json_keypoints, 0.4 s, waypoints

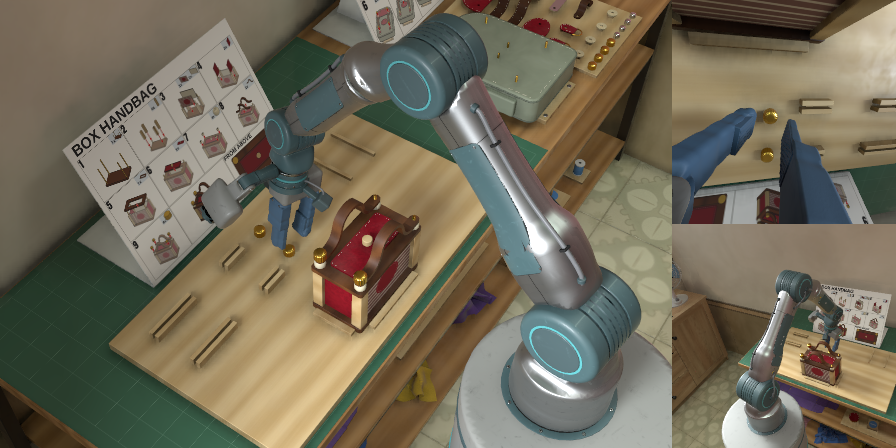R 578 63 71, 1 17 -99, 9 98 17, 36. Camera -260 774 1404, 45 -46 -76, -71 -70 0
{"arm": {"points": [576.7, 42.8, 189.3, 575.6, 35.7, 66.3, 580.8, 90.4, 75.8]}}

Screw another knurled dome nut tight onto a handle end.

{"arm": {"points": [576.2, 43.5, 181.0, 575.2, 36.7, 58.0, 580.4, 91.3, 67.6]}}
